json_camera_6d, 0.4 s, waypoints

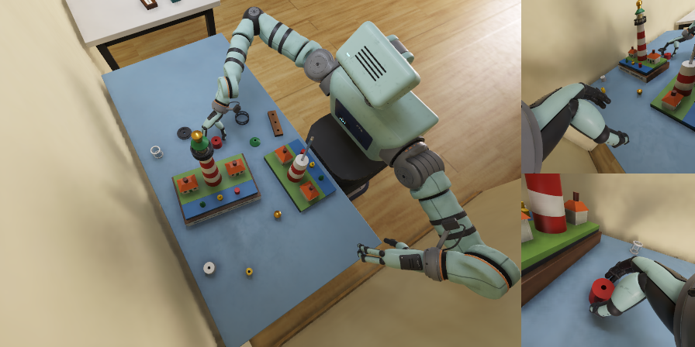R -173 -128 906, 15 77 62, -92 34 -19, 51, tips 13 9 104, 17 73 105, 3 73 105. L 287 180 588, -15 -4 99, 97 -21 14, 60, tips 13 -3 104, 18 -76 105, 3 -75 105. Base. Camera 819, 5 -39 -92
{"right": {"position": [-0.173, -0.128, 0.906], "rotation": [0.361, 0.546, -0.756, -0.920, 0.339, -0.194], "gripper": 0.051, "thumb": [0.013, 0.009, 0.104], "index": [0.017, 0.073, 0.105], "middle": [0.003, 0.073, 0.105]}, "left": {"position": [0.287, 0.180, 0.588], "rotation": [-0.201, -0.977, -0.068, 0.968, -0.209, 0.136], "gripper": 0.060, "thumb": [0.013, -0.003, 0.104], "index": [0.018, -0.076, 0.105], "middle": [0.003, -0.075, 0.105]}, "base": [0.000, 0.000, 0.000]}

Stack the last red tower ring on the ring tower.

{"right": {"position": [-0.172, -0.127, 0.909], "rotation": [0.359, 0.546, -0.757, -0.921, 0.339, -0.193], "gripper": 0.034, "thumb": [0.013, 0.016, 0.104], "index": [0.017, 0.062, 0.105], "middle": [0.003, 0.062, 0.105]}, "left": {"position": [0.287, 0.180, 0.588], "rotation": [-0.193, -0.979, -0.069, 0.971, -0.201, 0.132], "gripper": 0.060, "thumb": [0.013, -0.002, 0.104], "index": [0.018, -0.075, 0.105], "middle": [0.003, -0.075, 0.105]}, "base": [0.000, 0.000, -0.001]}
